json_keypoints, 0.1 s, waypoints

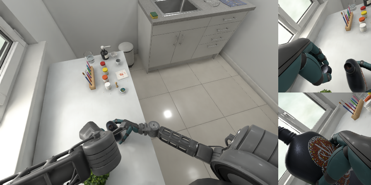R 404 -39 140, 13 99 -2, 99 -13 1, 96, tips 14 -12 122, 20 113 119, 3 112 123, -13 111 120. L 391 8 319, 1 -2 -100, -97 -23 -1, 21, tips 15 -29 124, 21 -64 125, 4 -66 125, -13 -60 122. Base. Camera 210 -46 815, 38 -35 -85, -67 -74 0
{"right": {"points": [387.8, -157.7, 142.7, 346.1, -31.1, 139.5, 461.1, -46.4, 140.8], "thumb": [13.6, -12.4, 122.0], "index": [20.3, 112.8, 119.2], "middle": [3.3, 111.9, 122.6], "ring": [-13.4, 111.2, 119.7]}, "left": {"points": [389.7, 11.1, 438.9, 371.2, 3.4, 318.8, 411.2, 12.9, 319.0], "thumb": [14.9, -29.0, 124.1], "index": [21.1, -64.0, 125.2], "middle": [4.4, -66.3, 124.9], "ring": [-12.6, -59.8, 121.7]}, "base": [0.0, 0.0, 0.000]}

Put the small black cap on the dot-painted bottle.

{"right": {"points": [388.9, -154.6, 132.4, 347.9, -28.3, 125.1, 461.6, -43.3, 127.3], "thumb": [12.9, 23.7, 124.1], "index": [21.1, 91.0, 124.9], "middle": [4.2, 93.8, 125.1], "ring": [-12.4, 98.2, 123.1]}, "left": {"points": [388.0, 31.0, 426.4, 381.3, 2.1, 309.3, 407.9, 8.5, 309.4], "thumb": [17.2, -54.6, 114.9], "index": [20.1, -46.5, 119.1], "middle": [4.8, -57.4, 121.3], "ring": [-12.6, -59.4, 121.7]}, "base": [0.3, 0.3, 0.000]}
